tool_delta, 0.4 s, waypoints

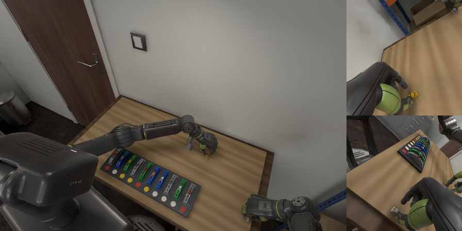R 297 831 202, -4 100 2, -92 -4 38, 9, tips 15 29 125, 15 64 126, 6 43 74, -10 41 66, -21 39 59. L 167 831 492, 5 100 -1, -99 5 16, 9, tips 15 -30 125, 15 -65 126, 7 -43 74, -10 -40 66, -21 -39 60. Base. Camera 883, -1 74 67, 100 1 0

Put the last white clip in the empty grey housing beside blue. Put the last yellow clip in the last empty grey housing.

R500499513499500498499t500499500i500500500m500500500r500500500l500500500 L502500514500500500501i500500500m500499499r500500500l500500500 B500500500
